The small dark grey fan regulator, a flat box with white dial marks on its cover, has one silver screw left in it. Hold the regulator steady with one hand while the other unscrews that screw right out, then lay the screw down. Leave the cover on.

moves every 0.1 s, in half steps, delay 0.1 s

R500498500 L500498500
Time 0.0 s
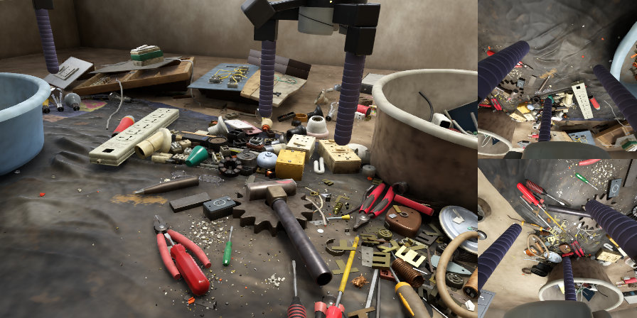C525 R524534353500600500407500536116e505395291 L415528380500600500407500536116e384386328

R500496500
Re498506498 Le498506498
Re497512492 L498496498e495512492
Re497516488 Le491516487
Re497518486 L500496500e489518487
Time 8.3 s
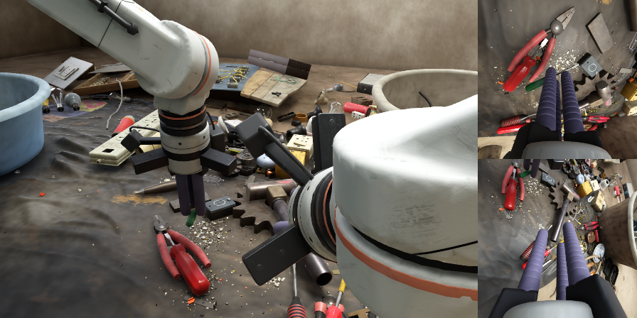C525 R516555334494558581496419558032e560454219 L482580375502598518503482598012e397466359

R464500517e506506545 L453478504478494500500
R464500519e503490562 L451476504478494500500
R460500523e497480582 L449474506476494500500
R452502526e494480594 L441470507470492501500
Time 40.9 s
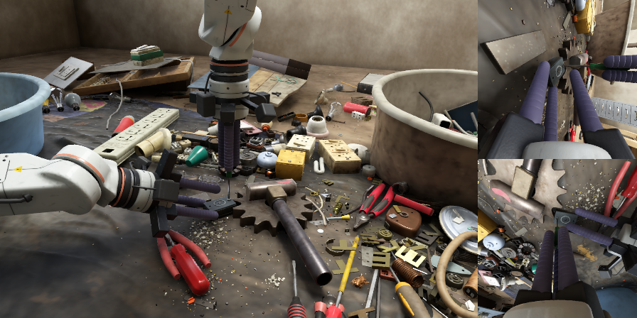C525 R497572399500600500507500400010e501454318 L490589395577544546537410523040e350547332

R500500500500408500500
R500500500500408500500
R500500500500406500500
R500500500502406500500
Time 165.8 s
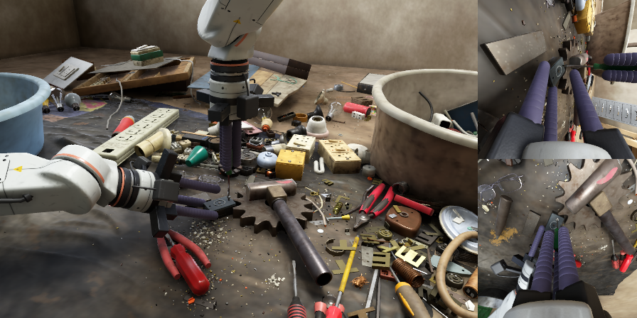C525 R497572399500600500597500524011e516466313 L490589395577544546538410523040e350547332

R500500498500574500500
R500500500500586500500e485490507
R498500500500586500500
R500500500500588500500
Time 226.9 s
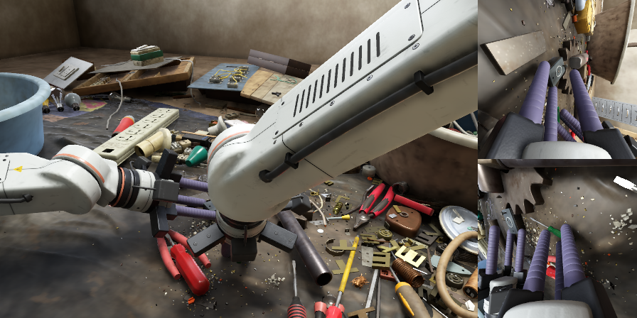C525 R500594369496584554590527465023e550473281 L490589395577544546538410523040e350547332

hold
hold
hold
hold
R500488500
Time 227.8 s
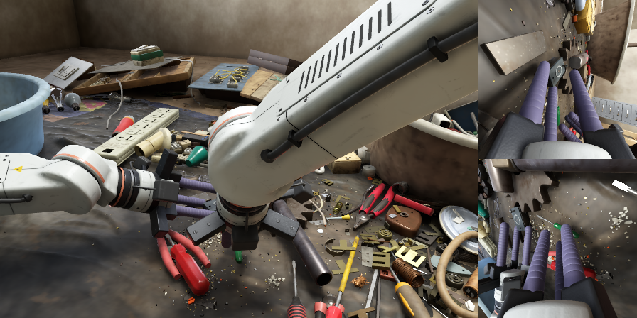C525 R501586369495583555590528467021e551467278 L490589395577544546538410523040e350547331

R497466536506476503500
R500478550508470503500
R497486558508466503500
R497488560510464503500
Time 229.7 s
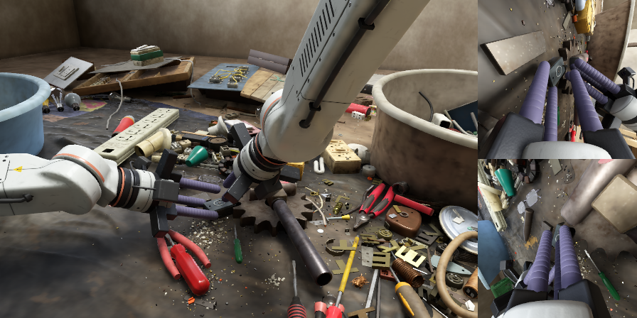C525 R497586399464575555593533516017e530462302 L490589395577544546538410523040e350548331

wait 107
R498500502
R498502504
R495506508
R493508511
R493506509
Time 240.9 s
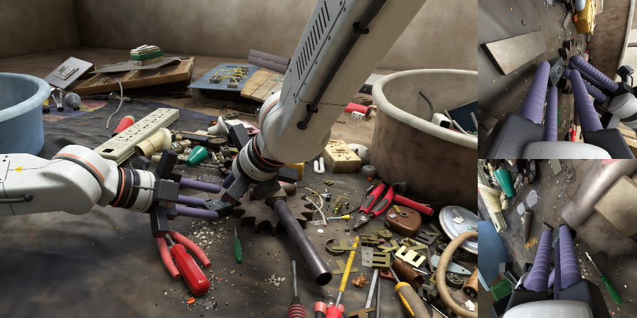C525 R496587400464575555593533516017e530463303 L490589395577544546538410523040e350548331

R497504506
R500502502
hold
R500500500500500500483
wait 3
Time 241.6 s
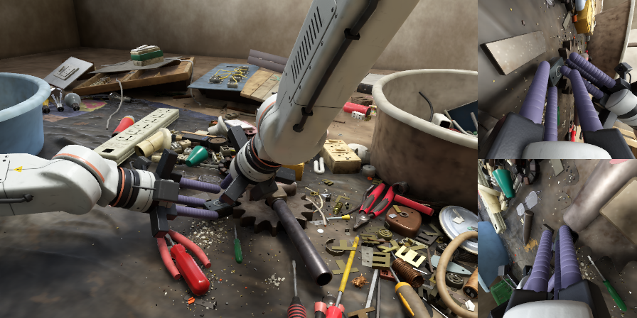C525 R495588402464575555593533516017e528465305 L490589395577544546538410523040e350548331

hold
hold
hold
hold
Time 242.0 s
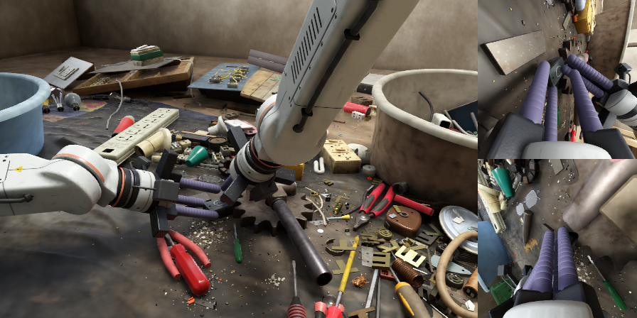C525 R495589401464576555593533516010e528465305 L490589395577544546538410523040e350548331

hold
R500498502
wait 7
R500496502
hold
R500494502
R500492502
R500490502
R500488502
R500488500
R500496498
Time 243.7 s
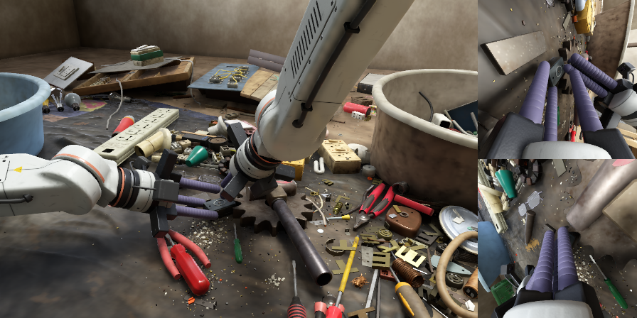C525 R495587402464575555593533516010e528463305 L490589395577544546538410523040e350548331

hold
hold
R502494496
R505490492
R509486487
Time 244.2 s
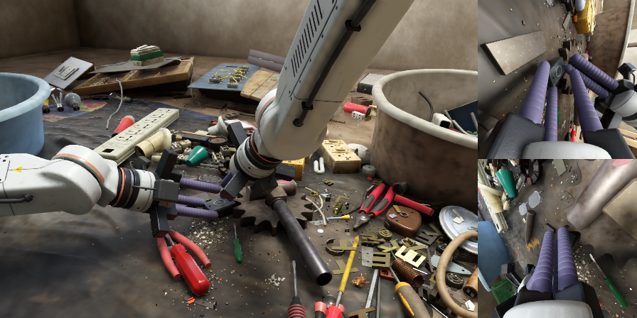C525 R495586401464575555593533516010e528463304 L490589395577544546538410523040e350548331

R512482483
R509484485
R505490490
R503496494
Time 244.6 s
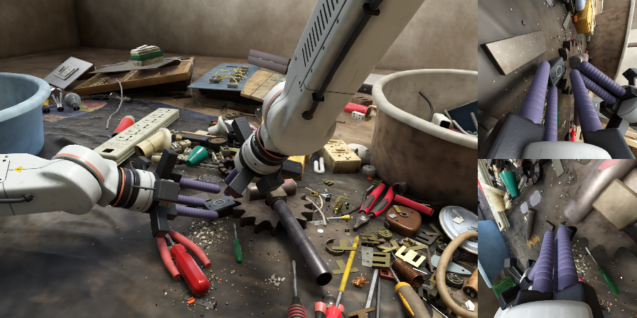C525 R498583399464575555593533516010e531459301 L490589395577544546538410523040e350548331

R500498498
hold
hold
R500498500
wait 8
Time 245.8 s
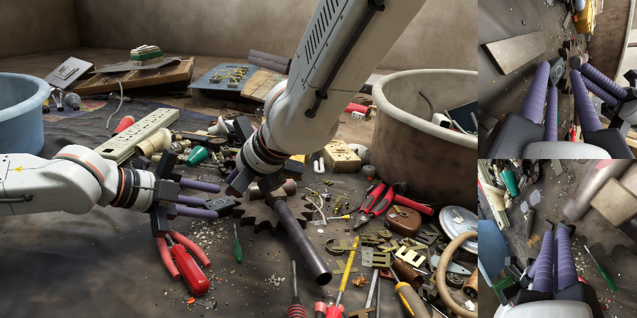C525 R498583398464575555593533516010e531459301 L490589395577544546538410523040e350548331

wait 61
R503500492496500498500
R506500480491500493500
R511500465483500488500
R516502451475500484500
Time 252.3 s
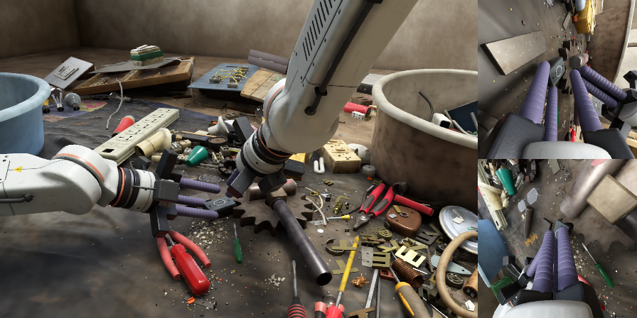C525 R498583396466578553594531515010e529456302 L490589395577544546538410523040e350548331

R521502446469500481500
R523502442468500479500
R523502442468500479500
R523504442470500479500
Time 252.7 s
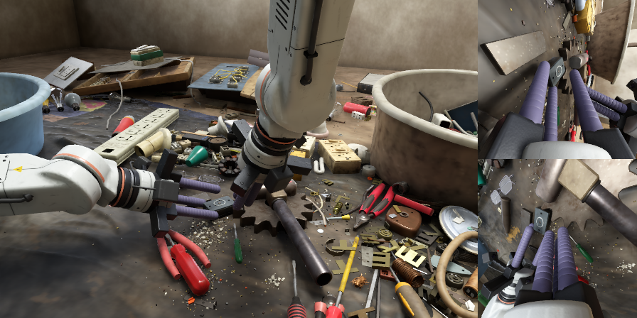C525 R502584384476591535597522510010e509442311 L490589395577544546538410523040e350548331

R523516442468500477500
R521528446468500477500
R516538453471500481500e411544530 L500506500
R511540463477500484500e440552525 L500504500
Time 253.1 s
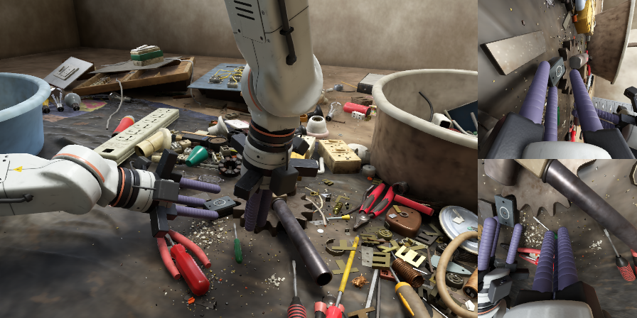C525 R508587372491599513600508506010e484442319 L490589395577544546538410523040e350548331

R506534476485498489500e460542517 L500502500
R503522490493500493500e481530510 L500500500
R500512496e495518506 L500498500
R500508498e498514504
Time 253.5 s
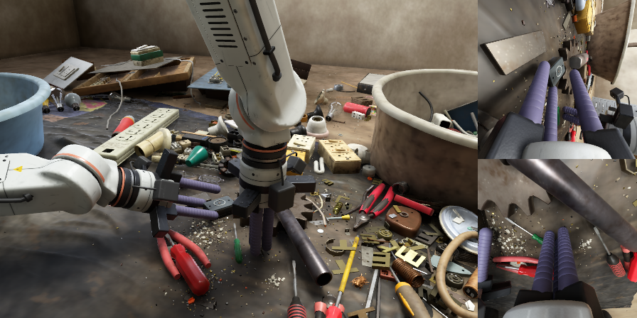C525 R509595366500600501600500505010e475450322 L490589395577544546538410523040e350548331

Re502508502
R500502500500498500511
hold
hold
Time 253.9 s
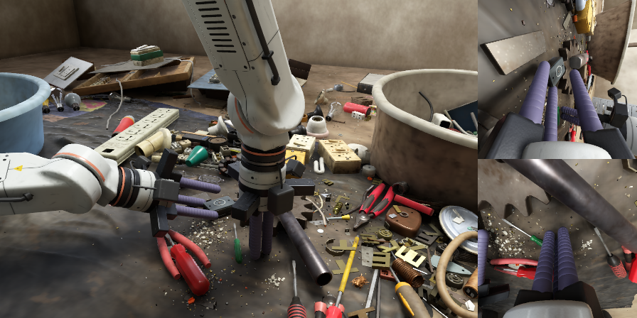C525 R509596366500600501600500506010e475450322 L490589395577545546538410523040e350548332

hold
hold
hold
hold
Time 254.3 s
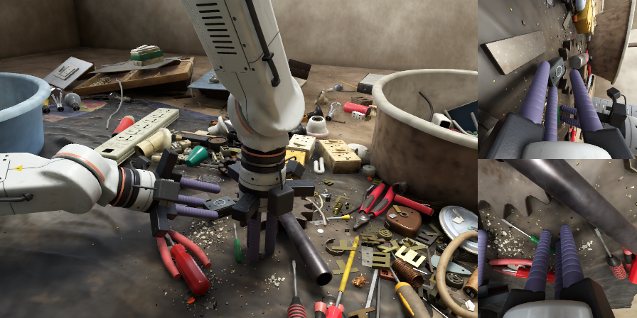C525 R509596366500600501600500506021e475451322 L490589395577545546538410523040e350548332

hold
L500498502
hold
hold
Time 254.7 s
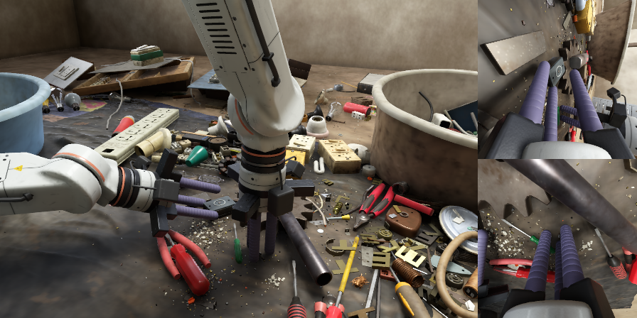C525 R509596366500600501600500506021e475451322 L490589395577545546538410523040e350548332

hold
hold
hold
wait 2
L500498500500498500510
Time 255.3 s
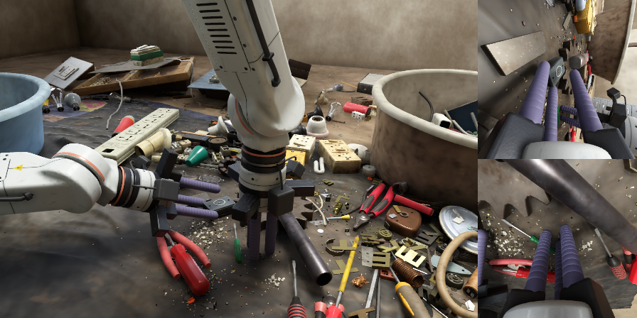C525 R509596366500600501600500506021e475451322 L490589395577545546538410523040e350548332

R500496500 L500498500500498500509
hold
hold
hold
hold
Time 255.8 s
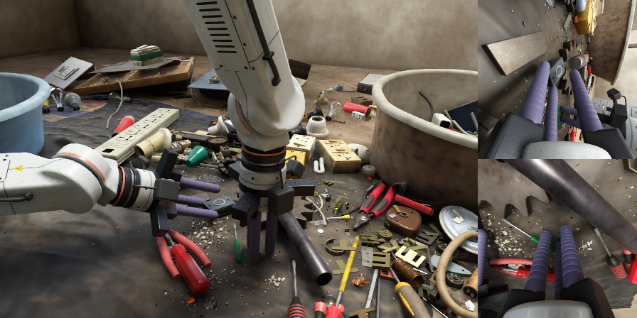C525 R509596366500600501600500506021e475450322 L490589396576545547538411524040e350548331

hold
L500498500
hold
R500496500
R500492500 L500498500
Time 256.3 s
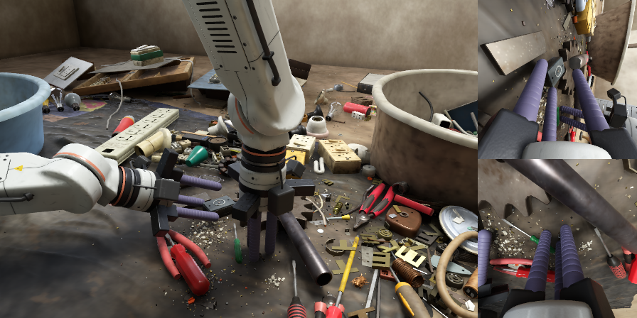C525 R509596366500600501600500506021e475450322 L490589396576545547538411524049e350548331

R500484500 L500496500
R502474498 L500494500
R504458496 L496490498
R511442491500500500505 L489480493500500500503
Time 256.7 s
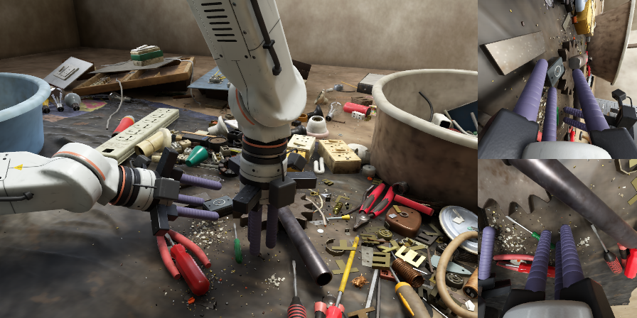C525 R510590366500600501600500506021e474446321 L489588395576545547538411524049e350548331

R523430484 L479460486
R534426475500500502509 L473442482500502500508
R541424469 L467430481
R539432471 L469430481
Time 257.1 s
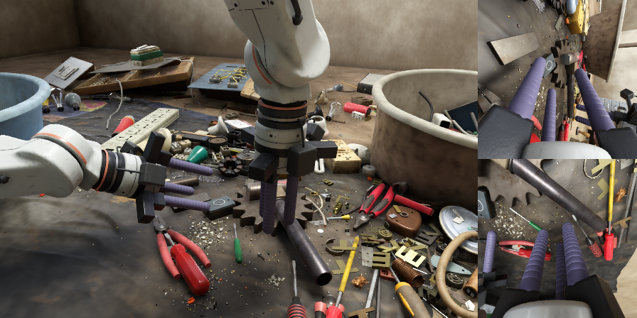C525 R515576362499600501600501506030e475436317 L485579392577545546538411523057e344546332

R528452480 L477446486e474492502
R517472487 L487468493e488498499
L496486496e496498500
R502496498 Le500498500
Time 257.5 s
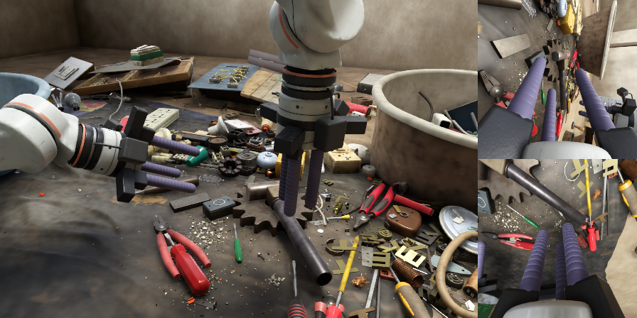C525 R521567358499600501600501506030e478428313 L480569390577545546538411523057e337544333

L500498500
hold
hold
hold
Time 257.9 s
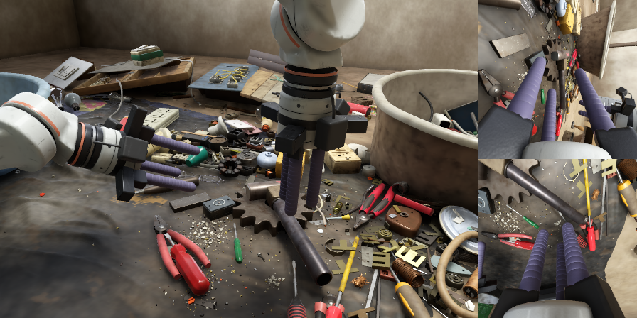C525 R521567358499600501600501506030e478427313 L480569390577545546538411523057e337543334

hold
hold
hold
hold
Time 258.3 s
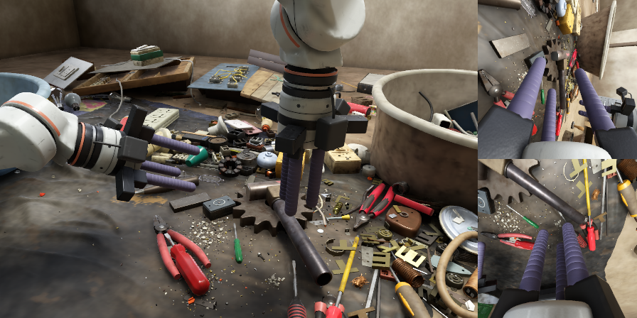C525 R521567358499600501600501506030e477427313 L480569390577545546538411523057e337543334

done
